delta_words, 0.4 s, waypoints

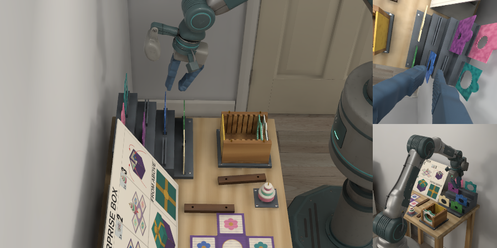R -16 1104 1216, -25 97 0, -97 -25 0, 18. Camera 2122, 2 72 69, 100 -2 0

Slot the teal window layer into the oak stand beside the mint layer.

R left 122 up 26 away 18 tipleft 7
